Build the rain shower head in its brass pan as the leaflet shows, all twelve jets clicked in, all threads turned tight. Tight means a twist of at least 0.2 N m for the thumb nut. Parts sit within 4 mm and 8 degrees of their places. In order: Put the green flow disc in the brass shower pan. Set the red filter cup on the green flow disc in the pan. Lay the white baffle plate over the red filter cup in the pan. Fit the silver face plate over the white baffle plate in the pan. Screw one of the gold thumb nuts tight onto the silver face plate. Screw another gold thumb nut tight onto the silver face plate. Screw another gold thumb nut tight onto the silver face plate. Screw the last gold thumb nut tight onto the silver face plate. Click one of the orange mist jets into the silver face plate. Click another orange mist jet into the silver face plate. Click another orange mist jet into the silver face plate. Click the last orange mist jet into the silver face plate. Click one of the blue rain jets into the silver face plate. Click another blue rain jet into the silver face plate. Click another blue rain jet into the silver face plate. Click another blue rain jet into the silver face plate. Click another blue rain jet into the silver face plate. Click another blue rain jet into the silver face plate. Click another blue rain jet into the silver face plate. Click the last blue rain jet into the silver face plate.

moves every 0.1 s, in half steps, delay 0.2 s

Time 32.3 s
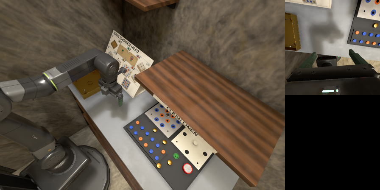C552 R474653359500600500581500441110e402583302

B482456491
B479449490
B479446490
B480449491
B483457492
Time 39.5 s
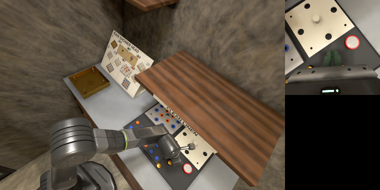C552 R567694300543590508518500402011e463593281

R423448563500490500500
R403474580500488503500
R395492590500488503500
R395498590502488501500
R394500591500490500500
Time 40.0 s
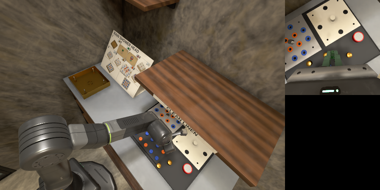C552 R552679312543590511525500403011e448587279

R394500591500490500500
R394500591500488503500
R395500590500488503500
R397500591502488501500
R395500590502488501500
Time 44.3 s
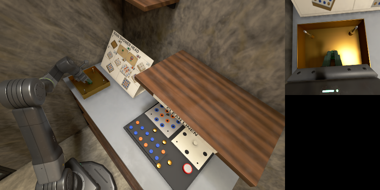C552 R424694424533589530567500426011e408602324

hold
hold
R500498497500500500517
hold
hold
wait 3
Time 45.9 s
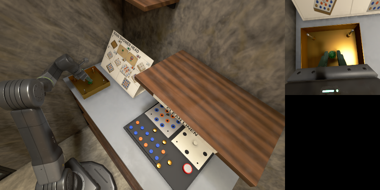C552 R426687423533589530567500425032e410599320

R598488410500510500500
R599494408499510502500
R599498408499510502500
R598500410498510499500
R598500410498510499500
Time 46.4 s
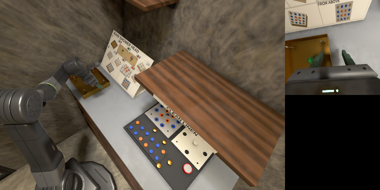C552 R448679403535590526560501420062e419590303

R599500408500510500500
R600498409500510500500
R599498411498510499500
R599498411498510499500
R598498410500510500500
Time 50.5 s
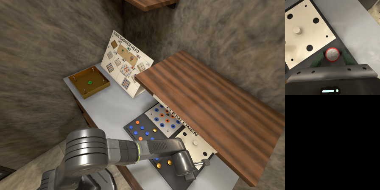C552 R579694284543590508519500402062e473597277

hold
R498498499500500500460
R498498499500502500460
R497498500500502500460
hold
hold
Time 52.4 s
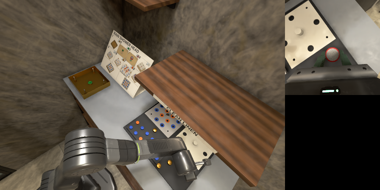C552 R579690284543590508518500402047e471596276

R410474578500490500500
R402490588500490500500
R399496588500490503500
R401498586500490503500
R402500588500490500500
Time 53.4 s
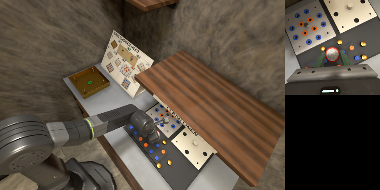C552 R534680325541590514534499406047e438585278

R402500588500490503500
R401500589502490501500
R401500589502490501500
R402500588502490501500
R404500589502490501500
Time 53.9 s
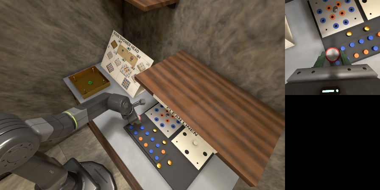C552 R508680348539590518542500409047e430584278

R402500590500490500500
R402500590500490500500
R401500589502490501500
R402498588502490501500
R404498589502490501500
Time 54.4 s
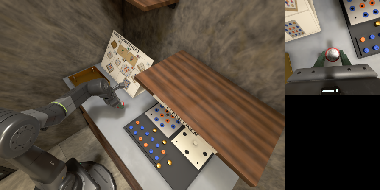C552 R482680372538590521550499413047e426585285

R404500589502490501500
R402500588500490500500
R402500588500490500500
R404500589502490501500
R405500587502490501500
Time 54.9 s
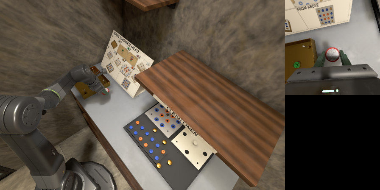C552 R455680395536590525557500418047e421589298

R405500584502490501500
R410502578501492498500
R430516561501492498500
R454532542
R479542519502496501500
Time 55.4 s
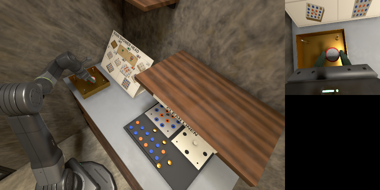C552 R430680418534590528564499423047e412596316

R493544505
R500528497
hold
hold
hold
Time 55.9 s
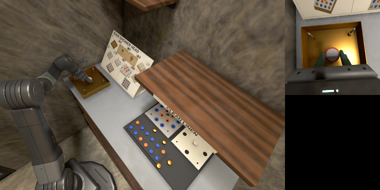C552 R423690424533590529566500425047e408601323

R501498498
hold
R503498497
R504498495
hold
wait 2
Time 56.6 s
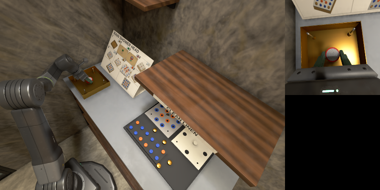C552 R424690424533590529566500425047e408601323

R500510497
R500520497
R500520497
R501512498
R501508498
R501506498
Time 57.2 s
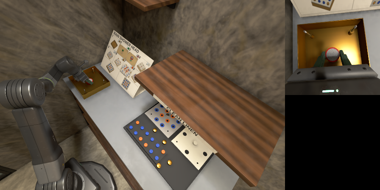C552 R424694424533590529566500425047e408602324

R500504497
R500502497
hold
hold
R501498498500500500513
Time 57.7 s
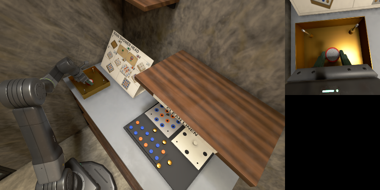C552 R424695424533590529566500425047e408602324

hold
hold
R500498497
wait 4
R501480498
R504458495500500500478
R527438481503504500500
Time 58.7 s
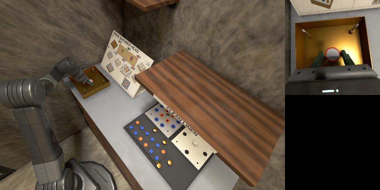C552 R424695424533590529566500425060e408602325

R557432464503508500500
R586438445501510498500
R602454435500510497500
R612474430501510498500
R613490428501510498500
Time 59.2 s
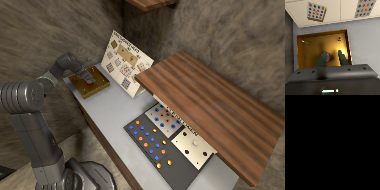C552 R435681417535589529563501422038e413596315

R615502427498512499500
R613506428498510499500
R613510428501510498500
R615510427501510498500
R615510427500510497500
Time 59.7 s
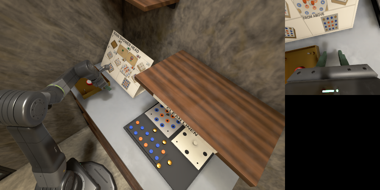C552 R465679399538589526556500417038e424590302

R615510427500510497500
R613510428500510497500
R615508430501510498500
R615508430501510498500
R615508427500512497500
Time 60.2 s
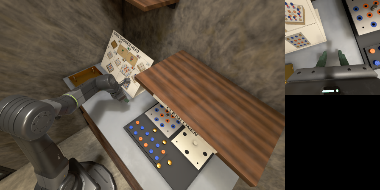C552 R495682380541588523548500412038e432588295

R613508428500512497500
R613506428500510497500
R615504430500510497500
R615504430500510497500
R615504430500510497500
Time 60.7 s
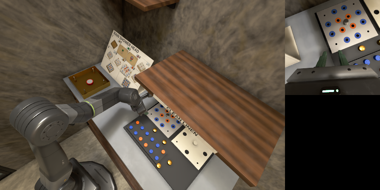C552 R526684360544588519539500408038e442589293

R613502428500510497500
R613500428500512497500
R613500428501512498500
R613500428501510498500
R613500428500510497500
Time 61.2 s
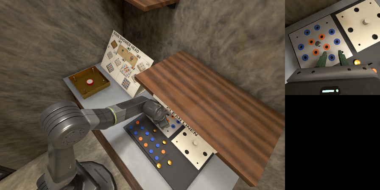C552 R557686341547587515531500405038e457593293

R612498430500510497500
R608498431500510497500
R592498441500508497500
R569498456500506497500
R536496476500504497500
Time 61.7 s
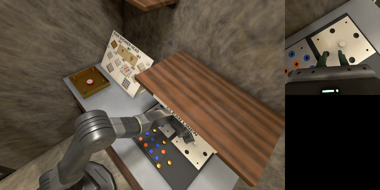C552 R585686324549587512523501403038e476602292

hold
hold
hold
hold
hold
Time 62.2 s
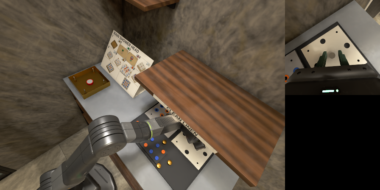C552 R597686316550586510519500402038e482606291

R496498502
R493498502
hold
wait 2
R499502502
R499510502
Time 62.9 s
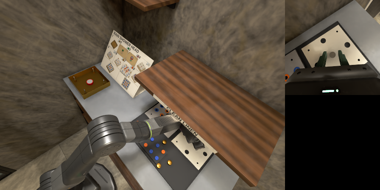C552 R597686317550586510519500402038e482606291

R497520500
R497524500
R497520500
R497514500
hold
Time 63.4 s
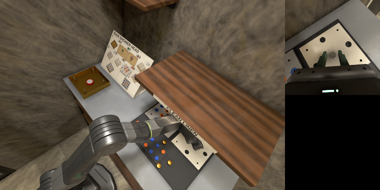C552 R597690317550586510519500402038e483607292

hold
R498498499500500500462
hold
hold
hold
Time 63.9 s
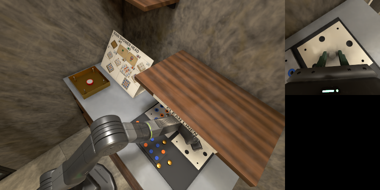C552 R597692317550586510519500402038e484607292

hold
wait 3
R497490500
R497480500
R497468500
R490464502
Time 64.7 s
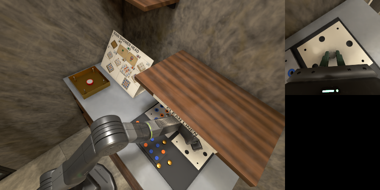C552 R597692317550586510519500402023e484607292

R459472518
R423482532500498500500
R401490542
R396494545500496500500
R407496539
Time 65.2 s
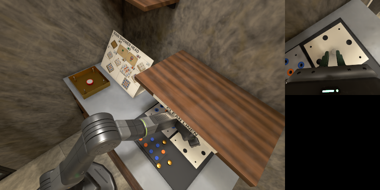C552 R592686320550586510519500402024e476602291

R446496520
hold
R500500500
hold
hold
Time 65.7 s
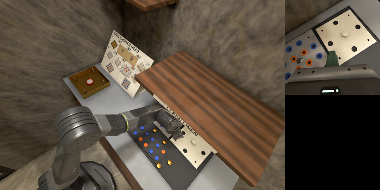C552 R571684328550586511521500402000e464595291

R524498487500500500538
R553500474500502500500
R578504467
R586502463500502500500
R579500465501502498500
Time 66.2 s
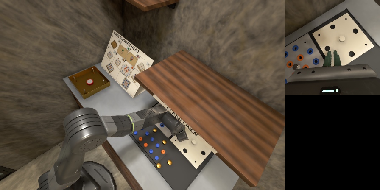C552 R579685325550586510520500402018e468597292

R563500472501502498500
R534498484
hold
hold
hold
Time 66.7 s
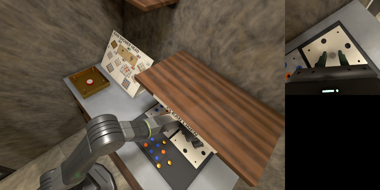C552 R596686318550586510519501402038e481605291

R494506500
R494514500
R494522500
R496526499
R497522500
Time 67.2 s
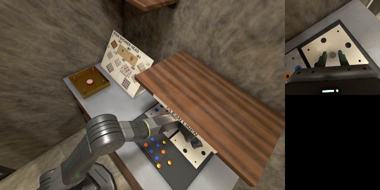C552 R595688318550586510519500402038e481605292

R498514499
hold
hold
R497496500500500500462
hold
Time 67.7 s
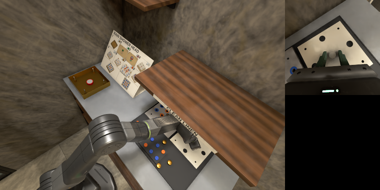C552 R595692318550586510519500402038e483606292

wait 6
R498498499
hold
hold
hold
R497490497
R497482497
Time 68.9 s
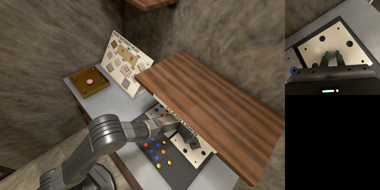C552 R595692318550586510519500402023e483606292

R497470500
R492464504
R459470518
R425480533
R401486542498498499500
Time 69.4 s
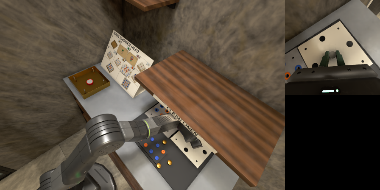C552 R594686319550586510519500402023e481605292

R397492544
R396494545500498500500
R395494547
R395494547
R396494545502498501500
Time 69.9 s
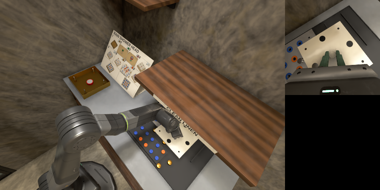C552 R568684330551586510520500402023e464595292

R394490544
R394488544
R396488545
R397486544
R399486545500500500500
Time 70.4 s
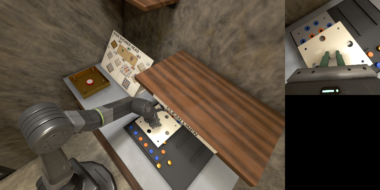C552 R540682343550586511521500402023e447589289

R397486547
R399488551
R401488552
R404492555
R404494558
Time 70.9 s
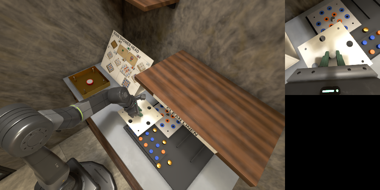C552 R513679356551585511521500402023e434586286

R406496562
R406498565
R408498566
R409500567
R411502568
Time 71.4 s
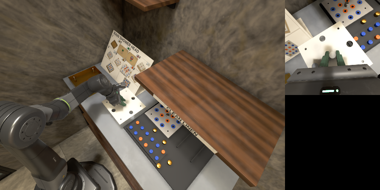C552 R488678372551585511521500402023e428586289

R411502568
R412500570
R412500570
R414502571
R414502571
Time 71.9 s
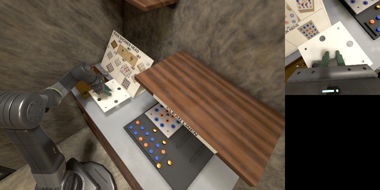C552 R466678388551585510521500402023e422589301

R415500572
R415500572500498500500
R416500571
R416500568502498501500
R422500565502498501500
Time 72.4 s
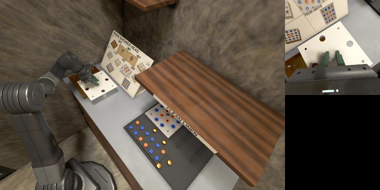C552 R440679410551586510521499402023e413597316

R432502555
R460506532
R487508510
hold
hold
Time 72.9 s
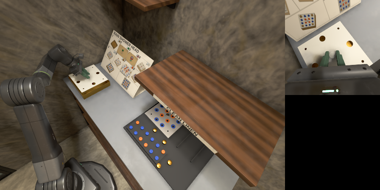C552 R424681424550586511522500402023e404606329

hold
hold
hold
R503498497
R504498495
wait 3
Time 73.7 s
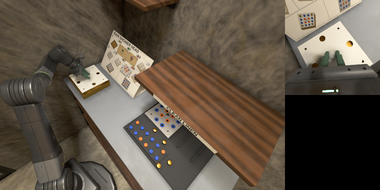C552 R424681424550586511522500402023e404606329

R500496500500498500500
hold
hold
R500500497
R500504497
R500508497
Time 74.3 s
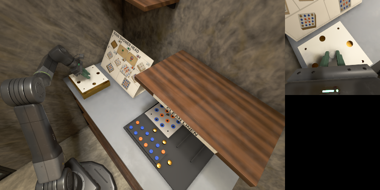C552 R425681424550586511523500403023e404606329

R500510497
R500510497
R500508497
R500506497
hold
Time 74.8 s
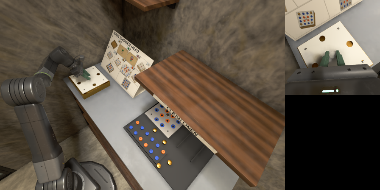C552 R424684424550586512523500403023e404607330

hold
hold
R501510498
R501520498
R500522497
R500516497
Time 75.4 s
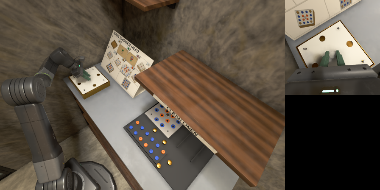C552 R424686424550586512523500403023e404607330

R500510497
R501504498500498500515
R500500497
R500500497500500500500
hold
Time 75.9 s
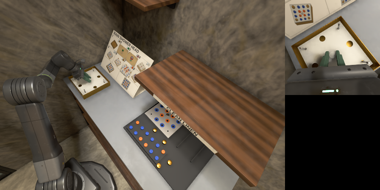C552 R424690424550586512523500403023e404608331

hold
hold
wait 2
R500478497
R507458495
R538448480
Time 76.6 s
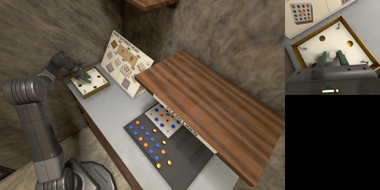C552 R424690424550586512523500403038e404608331

R574448463
R602456450500502500500
R615468445499502502500
R623486442
R624498440502502501500
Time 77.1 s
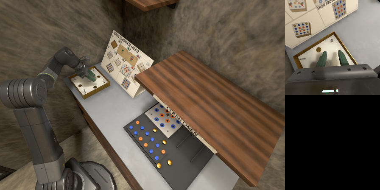C552 R438679417550586512523500403038e411601323

R624506440
R624508440499502502500
R624510440
R623512442
R623512442502500501500
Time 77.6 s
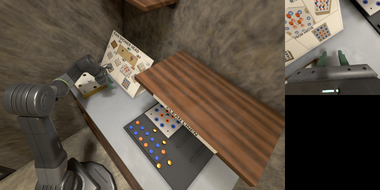C552 R471678402548587511522500402038e424594312

R623514442500502503500
R623514439
R621514440
R623512442500502500500
R623512442499502502500
